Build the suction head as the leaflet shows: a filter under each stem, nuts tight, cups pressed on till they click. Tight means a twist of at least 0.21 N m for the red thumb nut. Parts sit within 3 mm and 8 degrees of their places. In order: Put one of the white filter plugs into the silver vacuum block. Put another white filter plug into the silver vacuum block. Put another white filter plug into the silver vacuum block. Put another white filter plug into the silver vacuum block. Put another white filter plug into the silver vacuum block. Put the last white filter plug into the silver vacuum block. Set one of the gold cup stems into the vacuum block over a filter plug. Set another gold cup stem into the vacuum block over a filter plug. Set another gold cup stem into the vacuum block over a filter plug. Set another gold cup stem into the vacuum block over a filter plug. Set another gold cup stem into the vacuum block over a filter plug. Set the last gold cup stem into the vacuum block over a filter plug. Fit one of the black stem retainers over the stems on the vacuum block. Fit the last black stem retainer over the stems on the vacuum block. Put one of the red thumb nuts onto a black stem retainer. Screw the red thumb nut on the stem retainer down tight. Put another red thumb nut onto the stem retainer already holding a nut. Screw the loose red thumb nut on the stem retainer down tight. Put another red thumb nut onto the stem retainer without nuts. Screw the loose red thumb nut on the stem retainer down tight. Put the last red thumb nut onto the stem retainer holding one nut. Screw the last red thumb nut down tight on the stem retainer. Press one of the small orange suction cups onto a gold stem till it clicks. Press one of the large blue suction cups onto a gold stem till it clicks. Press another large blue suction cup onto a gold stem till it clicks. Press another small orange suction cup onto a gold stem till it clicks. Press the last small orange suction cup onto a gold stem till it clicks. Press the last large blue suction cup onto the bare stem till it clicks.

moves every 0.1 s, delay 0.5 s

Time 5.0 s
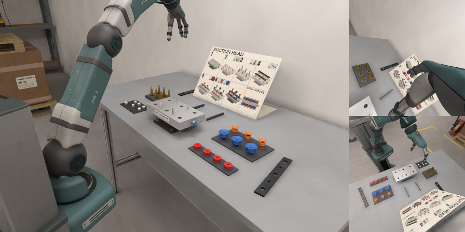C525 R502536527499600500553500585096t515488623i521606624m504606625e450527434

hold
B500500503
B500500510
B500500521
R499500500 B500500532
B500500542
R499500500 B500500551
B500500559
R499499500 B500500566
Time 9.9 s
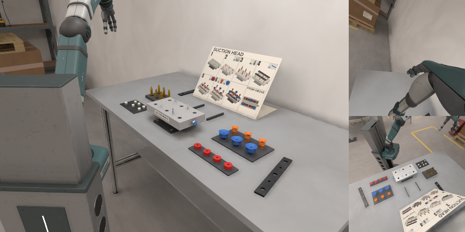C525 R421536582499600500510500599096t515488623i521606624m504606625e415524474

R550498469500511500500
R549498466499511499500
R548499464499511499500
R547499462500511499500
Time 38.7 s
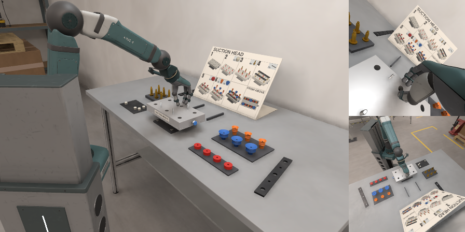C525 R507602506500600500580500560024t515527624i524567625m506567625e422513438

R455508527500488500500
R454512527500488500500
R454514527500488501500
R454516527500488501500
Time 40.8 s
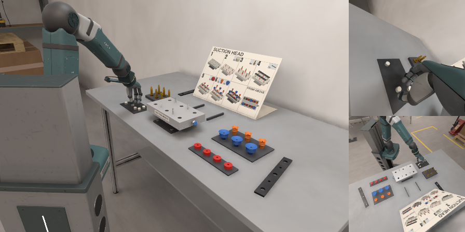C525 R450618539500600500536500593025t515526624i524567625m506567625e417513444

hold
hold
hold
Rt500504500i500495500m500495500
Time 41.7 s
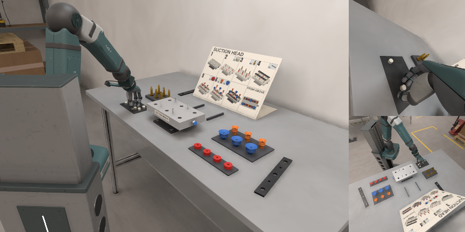C525 R449623539500600500536500593024t515527624i524566625m506566625e418514448

Rt499503500i500494500m500495500
Rt500499500i500494500m500495500
Rt500502499i499498499m500499499
Rt501507498i499498498m500498498
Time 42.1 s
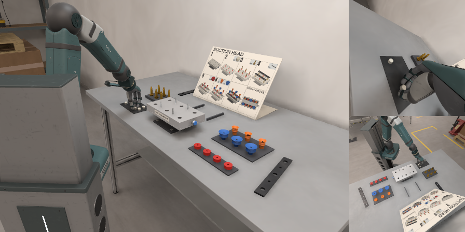C525 R449623539500600500536500593012t516532624i524559626m506559625e418514448

Rt501512497i498498498m500497498
Ri499497498
Ri499495498m499496498
R500495500
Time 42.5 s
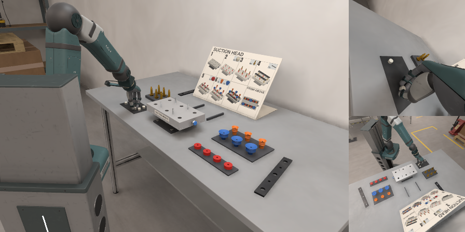C525 R449623539500600500536500593009t515531624i525554626m507555626e418514447

R500487500m499495498
R501477499
R503469496500501500500
R510465489500503500500
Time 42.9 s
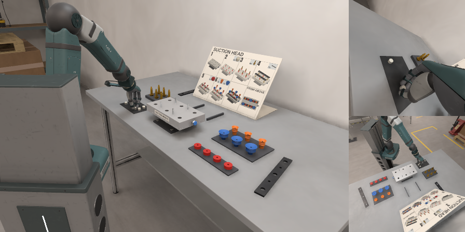C525 R449623539500600500536500593007t515534624i524556625m507556625e418514448

R520465478499507500500
R528468469499510500500
R533474464500512500500
R536480461500513500500
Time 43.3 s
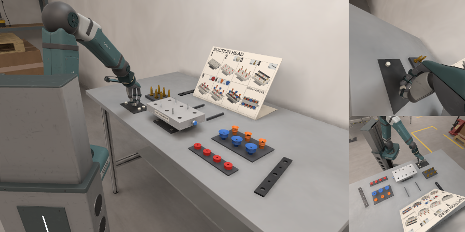C525 R450614539500600500537499593006t515534624i524555625m506556625e416513442

R538484459499513500500
R539487458499514500500
R539489457499515500500
R540490457499515500500
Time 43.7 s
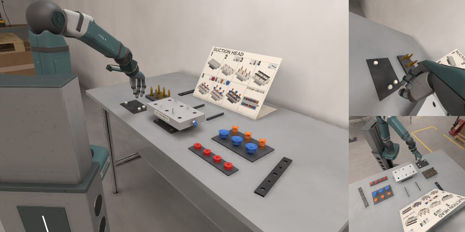C525 R460601527500600501548499588006t515534624i524555625m506556625e411512429

R540490456499515499500
R541491456500516499500
R541493455500516499500
R541497455499516500500
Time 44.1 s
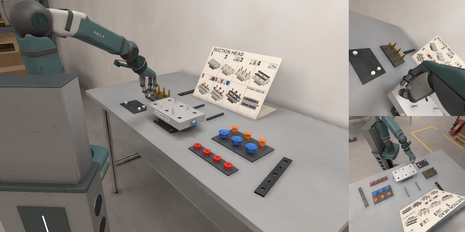C525 R474595511499600501565500576006t515534624i524555625m506556625e405512422

R540503455499516500500
R535514459499514500500
R528526468499510499500
R518530479499506499500
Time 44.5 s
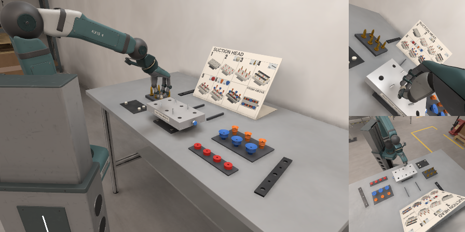C525 R489591494500600501580500560006t515534624i524555625m506556625e402512422

R509527488
R503517494
R501508497
hold
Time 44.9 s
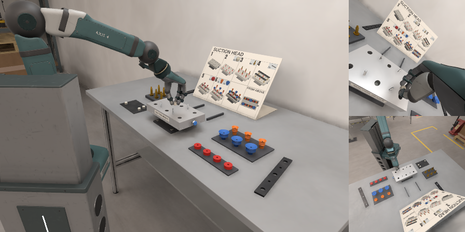C525 R503596479499600501590500544006t515534624i524555625m506556625e405512426

Rt500509497i499497499m500495497
hold
hold
R504500504
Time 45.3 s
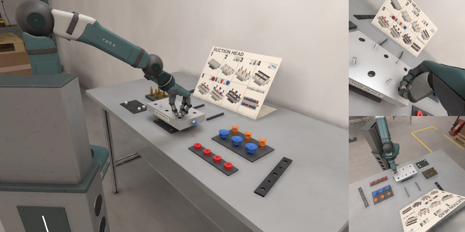C525 R505603477500600500591500542006t515534624i524555625m506556625e408512428

R509500507
R511501508500499500500
R510501508
R508502506
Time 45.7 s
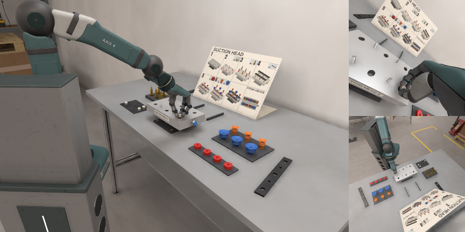C525 R505604476500600500591500542006t515534624i524555625m506556625e408512428

R506503504
hold
R500500501
hold
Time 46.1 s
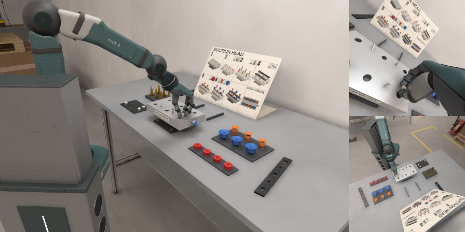C525 R509604479500600500591500542006t515534624i524555625m506556625e413512430

hold
Rt500507498i499497499m500496498
Rt500502500i500499500m500499500
Rt500499500i500501500m500501500
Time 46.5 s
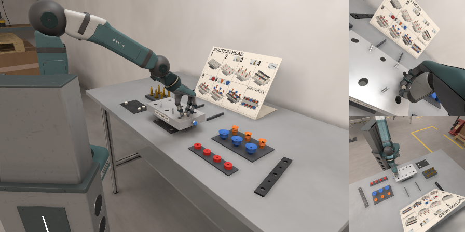C525 R510605480500600500591500542006t515534624i524555625m506556625e415512431

Rt500497500i500503500m500503500
Rt500495500i500505500m500505500
Rt500495500i500509500m500508500
Rt500498500i500507500m500506500
Ri500504500m500503500
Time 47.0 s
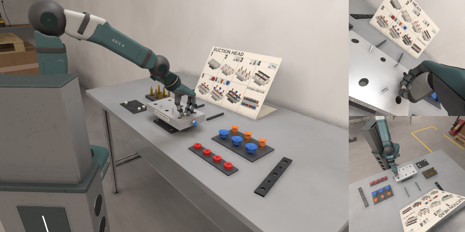C525 R510605480500600500591500542008t515533624i524555625m506556625e415512431

Rt500501500
hold
hold
R500501500
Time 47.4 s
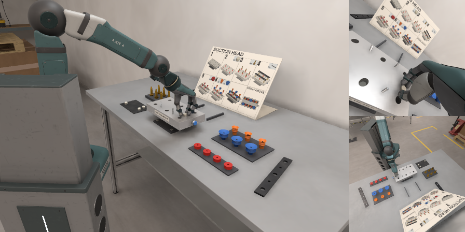C525 R510605480500600500591500542020t515528624i524562625m506563625e415512431

R499501499
hold
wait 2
Rt500504500i500496500m501495500
hold
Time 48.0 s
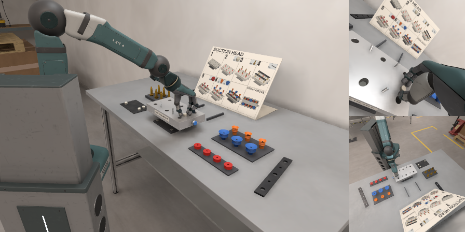C525 R510605480500600500591500542021t515529624i524565625m506565625e415512431

Rt500504500i500495500m500495500
Rt500504500i500495500m500495500
Ri500495500m500495500
Rt500499500i499495500m500499500
Rt500501500i499499500m500499500
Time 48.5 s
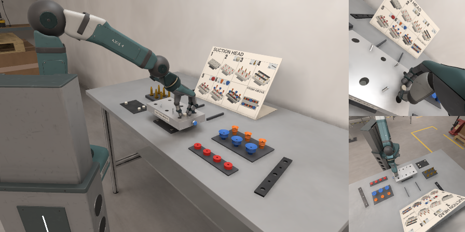C525 R510605480500600500591500542015t515532624i524562625m507561625e414512431

Rt501506498i499499499m500497498
Rt501510497i499498498m500496498
Rt501509498
Rt500507498
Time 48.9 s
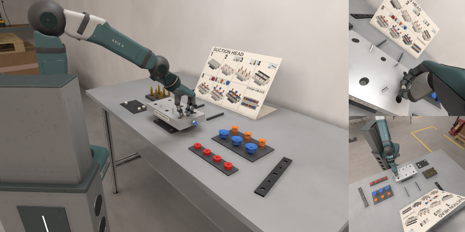C525 R510605480500600500591500542009t515533625i524557626m507558626e414512431

R500499500i500496499
R499494499
R496488497
R490490492
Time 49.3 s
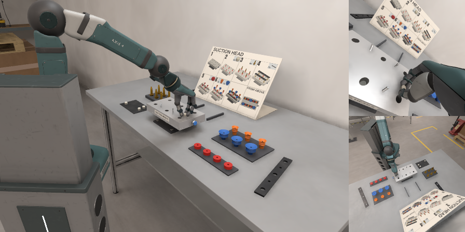C525 R510605480500600500591500542008t515534624i524557625m507557625e414512431

R485496489500501500500
R488504491
R494508496
R499507499
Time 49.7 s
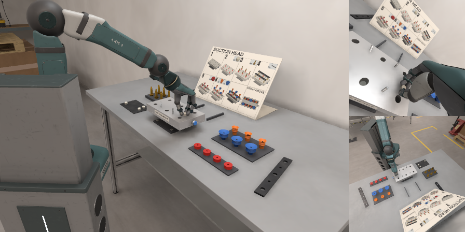C525 R509602480500600500591500542008t515534624i524557625m507557625e413512430

hold
hold
hold
hold
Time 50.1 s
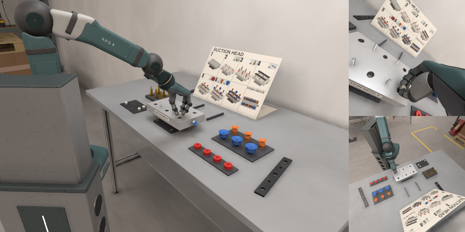C525 R505603476500600500591500542008t515534624i524557625m507557625e408512428

R500501500
R500503500
R500504501
R500503501
R500502500
hold
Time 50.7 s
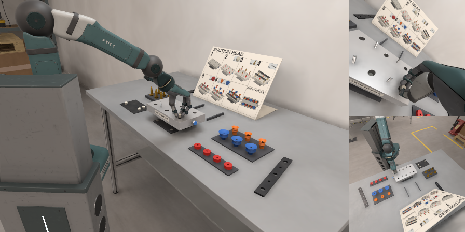C525 R505604476500600500591500542008t515534624i524557625m507557625e408512428

hold
Rt500503499i499499500m500498499
Rt500499500i500499500m500499500
Rt500498500i500502500m500502500
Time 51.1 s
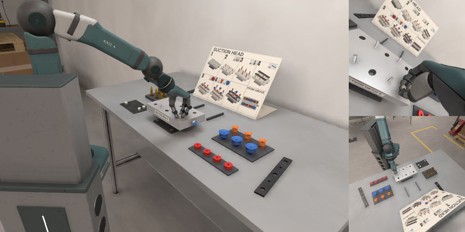C525 R505605477500600500591500542008t515534624i524557625m507557625e409512429

Rt500496500i500504500m500505500
Rt500493500i501510500m500510500
Rt500491500i500510500m500510500
Rt500492500i499509500m500505500
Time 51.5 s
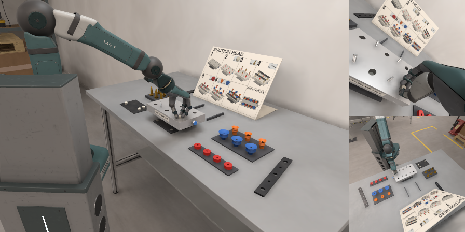C525 R505605476500600500591500542008t515534624i524557625m507557625e409512429

Rt500494500i499504500m499502500
Ri499500500
Rt500503500m499500500
Rt501509499i500498499m500497499
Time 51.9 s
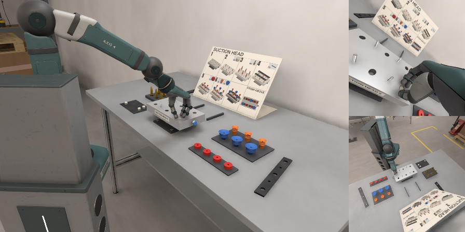C525 R505605476500600500591500542020t515529624i525563625m507564625e409512429

Rt501512498i500496499m500496498
Rm500496499
R500495500t500506499
R500485500i500499500m500498500
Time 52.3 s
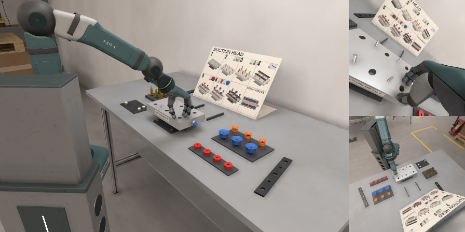C525 R505605476500600500591500542031t515522624i524569625m506568625e409512429

R496475504500499500500t499492502i500502501m500504501
R490467512500496500500
R481469522500492500500
R472479533500488500500
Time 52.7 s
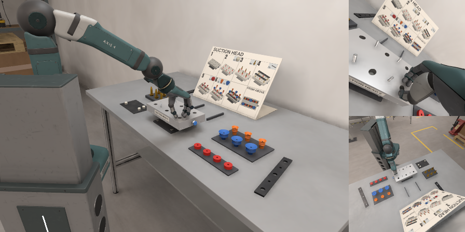C525 R505605476500600500591500542016t516534622i523565624m506564624e408512428

R465491540500486500500
R463499544500485501500
R462504545500484501500
R461508545500484500500
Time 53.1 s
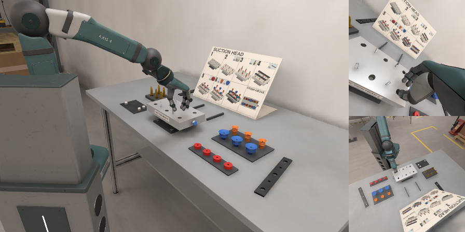C525 R502594480500600500589500545023t515528624i523566625m506567625e403512425

R461510545501484500500
R460510545501485501500
R460511545501485501500
R460511545501485501500
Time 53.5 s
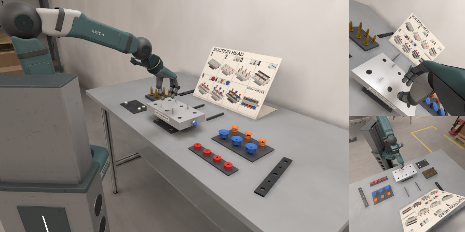C525 R489591495500600499578500562025t515527624i523567625m506567625e402512422

R460511545501486501500
R460511545501486501500
R460511544501486501500
R459512544501487500500
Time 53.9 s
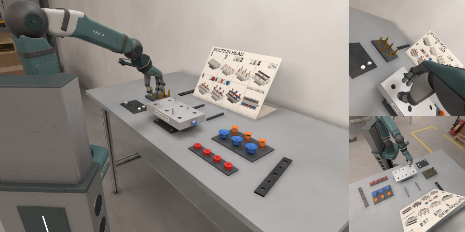C525 R474594512500600499562500578025t515527624i523567625m506567625e407512424

R460514543501488501500
R461517542501489501500
R463522540501490501500
R465528536501491500500
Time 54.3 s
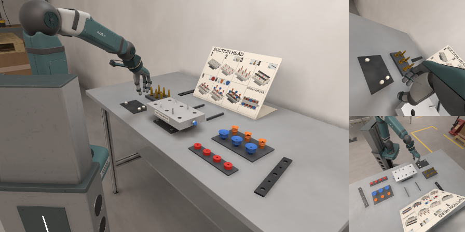C525 R459599530500600499545500589025t515527624i523567625m506567625e412512432

R473530527501493500500
R484529515
R492522506
R497511502
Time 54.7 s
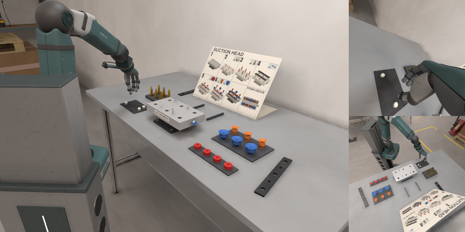C525 R444605547500600499529500596025t515527624i523567625m506567625e416513445

R498503501500500500500
hold
hold
R500500500
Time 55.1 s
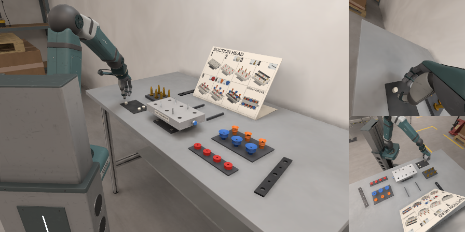C525 R436616556500600500521500598025t515527624i523567625m506567625e417516456

hold
hold
R500506499
R500511499
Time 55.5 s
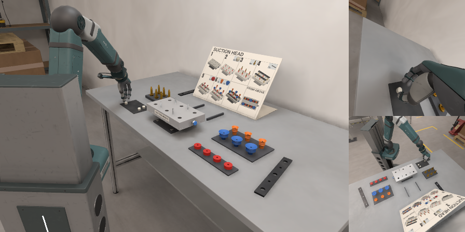C525 R435618557500600500521500598025t515527624i523567625m506567625e417516456

R501512499
R501510500
hold
R500502500
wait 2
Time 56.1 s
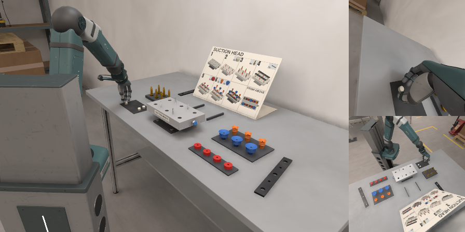C525 R435621557500600500521500598025t515527624i523567625m506567625e418517458

Rt500505500i500496500m500496500
hold
Ri500496500m500496500
Rt500504500i500496500m500496500
Ri500496500m500496500
Rt500504500i500496500m500496500
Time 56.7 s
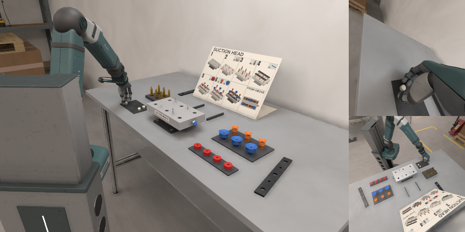C525 R435623557500600500521500598025t515527624i523567625m506567625e418517459

Rt500504500i500496500m500496500
Rt500502500i500495500m500496500
Rt500499500i500501500m500496500
Rt501504499i500499499m500500499
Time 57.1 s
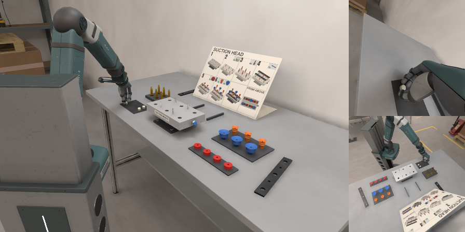C525 R435623557500600500521500598014t515532624i523561625m506562625e418517459

Rt501509498i499497499m500499499
hold
Ri499496499m500497499
R500496500i499495499
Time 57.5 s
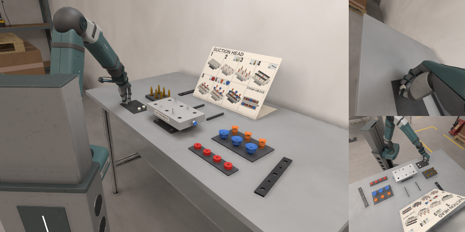C525 R435623557500600500521500598009t515534625i524558626m506558625e418517459

R500488500i499495498
R504479497500501500500
R510475491500503500500t501508497
R520475484500505500500
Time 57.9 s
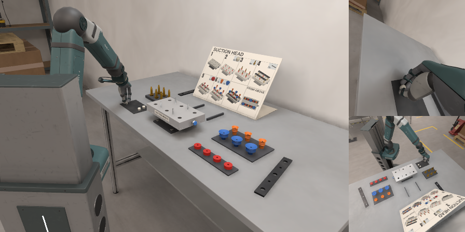C525 R435623557500600500521500598008t515536624i524559626m506558625e418517459

R531478476500508500500
R538481470500510500500t501509497m500496498
R541484467499511500500t501510497i499494498
R543487467499512500500
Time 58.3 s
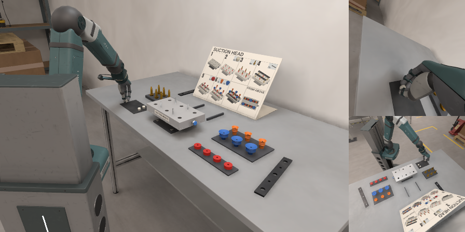C525 R436617556500600500522500597008t515535625i524558625m506558625e417515454

R544489467500512500500
R544489466500513499500
R544490466499513500500
R545490466499513500500
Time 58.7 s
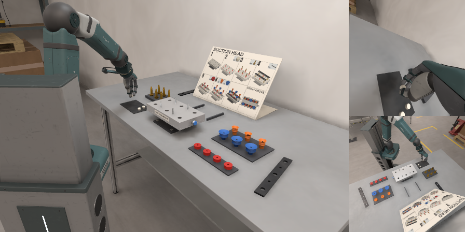C525 R449608545500600501534499594007t515536624i524558625m506558625e416513442

R545490465499513499500
R545490465500513499500
R545490465500513499500
R545491465499513500500
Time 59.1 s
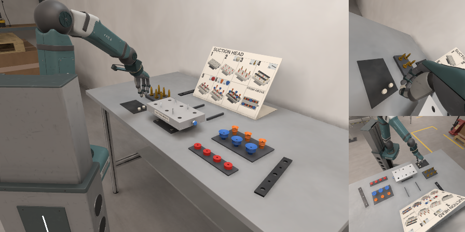C525 R465603532500600501550500586007t515536624i524558625m506558625e415512435

R545491464499513500500
R545491464499513500500
R545492464500513499500
R545496464500513499500
